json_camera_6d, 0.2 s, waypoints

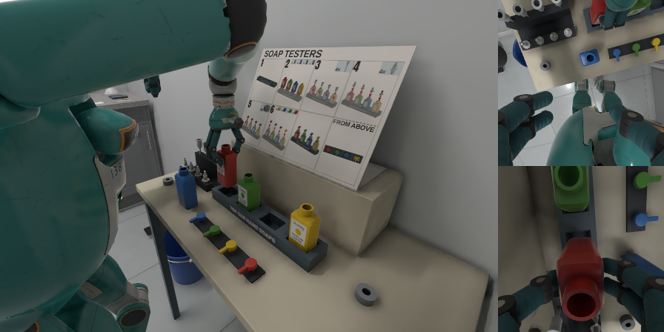R -67 -27 677, 0 90 43, -79 26 -55, 37, tips 0 -27 145, 12 27 147, -12 27 146. L -238 -195 572, 0 90 44, 39 41 -83, 60, tips 0 39 145, 12 -38 146, -12 -38 146. Base. Camera 427, 0 -90 -44
{"right": {"position": [-0.067, -0.027, 0.677], "rotation": [0.614, 0.342, -0.711, -0.789, 0.264, -0.554], "gripper": 0.037, "thumb": [0.000, -0.027, 0.145], "index": [0.012, 0.027, 0.147], "middle": [-0.012, 0.027, 0.146]}, "left": {"position": [-0.238, -0.195, 0.572], "rotation": [0.921, -0.175, 0.349, 0.390, 0.406, -0.826], "gripper": 0.060, "thumb": [0.000, 0.039, 0.145], "index": [0.012, -0.038, 0.146], "middle": [-0.012, -0.038, 0.146]}, "base": [0.000, 0.000, 0.000]}

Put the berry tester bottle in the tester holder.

{"right": {"position": [-0.066, -0.013, 0.685], "rotation": [0.674, 0.320, -0.666, -0.739, 0.298, -0.604], "gripper": 0.022, "thumb": [0.000, -0.010, 0.140], "index": [0.012, 0.013, 0.143], "middle": [-0.012, 0.014, 0.143]}, "left": {"position": [-0.238, -0.195, 0.572], "rotation": [0.921, -0.175, 0.349, 0.391, 0.406, -0.826], "gripper": 0.059, "thumb": [0.000, 0.039, 0.146], "index": [0.012, -0.038, 0.146], "middle": [-0.012, -0.038, 0.146]}, "base": [0.000, 0.000, 0.000]}
